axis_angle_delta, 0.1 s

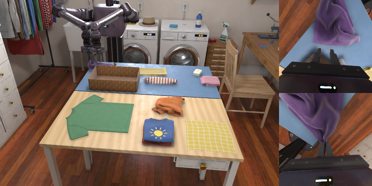R 378 -151 55, 0 0 -100, 69 -72 0, 5. L 537 -19 102, 0 1 -100, -65 76 1, 30. Base. Camera 2287 490 870, -85 -8 -51, -10 100 0

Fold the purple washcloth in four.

right position: 0.0 0.0 0.0; rotation: 0.27 0.15 0.95 0.1
left position: 1.1 -2.6 -1.7; rotation: 0.02 0.02 -1.00 4.0
base: 0.0 0.0 0.0
